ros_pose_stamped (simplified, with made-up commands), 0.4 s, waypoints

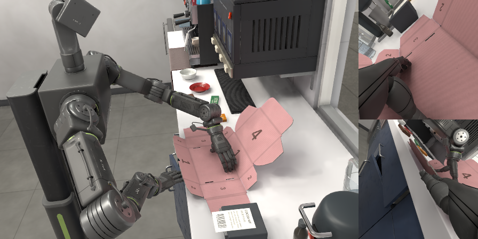R 290 -126 877, 16 19 -97, 62 74 25, 25, tips 46 87 63, 22 121 81, 4 128 86, -14 121 83, -32 102 74. L 505 0 882, 1 -1 -100, -24 97 -1, 81, tips 13 32 89, 17 -110 89, 2 -112 90, -11 -111 88, -26 -105 70. Base. Camera 315 -1042 1725, 4 86 -51, 99 -10 -8
right_pose: {position: {x: 0.2899, y: -0.1256, z: 0.8768}, orientation: {x: 0.339, y: 0.932, z: 0.118, w: 0.041}}
right_gripper: {position: 0.0246}
right_thumb: {thumb_x: 0.0464, thumb_y: 0.0874, thumb_z: 0.0625}
right_index: {index_x: 0.0222, index_y: 0.1208, index_z: 0.0811}
right_middle: {middle_x: 0.0037, middle_y: 0.1284, middle_z: 0.0859}
right_ring: {ring_x: -0.0144, ring_y: 0.1212, ring_z: 0.0825}
right_little: {little_x: -0.0319, little_y: 0.1020, little_z: 0.0736}
left_pose: {position: {x: 0.5048, y: 0.0001, z: 0.8825}, orientation: {x: -0.122, y: 0.993, z: -0.003, w: 0.004}}
left_gripper: {position: 0.0806}
left_thumb: {thumb_x: 0.0127, thumb_y: 0.0316, thumb_z: 0.0887}
left_index: {index_x: 0.0173, index_y: -0.1098, index_z: 0.0894}
left_middle: {middle_x: 0.0023, middle_y: -0.1125, middle_z: 0.0897}
left_ring: {ring_x: -0.0108, ring_y: -0.1108, ring_z: 0.0875}
left_little: {little_x: -0.0261, little_y: -0.1052, little_z: 0.0698}
base: {forward: 0.0000, left: 0.0000, turn_left: 0.000}

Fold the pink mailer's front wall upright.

right_pose: {position: {x: 0.3408, y: -0.1302, z: 0.9147}, orientation: {x: 0.315, y: 0.948, z: 0.033, w: 0.008}}
right_gripper: {position: 0.0243}
right_index: {index_x: 0.0222, index_y: 0.1207, index_z: 0.0813}
right_middle: {middle_x: 0.0036, middle_y: 0.1285, middle_z: 0.0857}
right_ring: {ring_x: -0.0151, ring_y: 0.1221, ring_z: 0.0811}
right_little: {little_x: -0.0344, little_y: 0.1032, little_z: 0.0712}
left_pose: {position: {x: 0.5036, y: 0.0018, z: 0.8733}, orientation: {x: -0.122, y: 0.993, z: -0.001, w: 0.000}}
left_thumb: {thumb_x: 0.0126, thumb_y: 0.0296, thumb_z: 0.0907}
left_index: {index_x: 0.0178, index_y: -0.1094, index_z: 0.0899}
left_middle: {middle_x: 0.0037, middle_y: -0.1025, middle_z: 0.0958}
left_ring: {ring_x: -0.0106, ring_y: -0.1113, ring_z: 0.0880}
left_little: {little_x: -0.0261, little_y: -0.1056, little_z: 0.0701}
base: {forward: 0.0000, left: -0.0001, turn_left: 0.000}
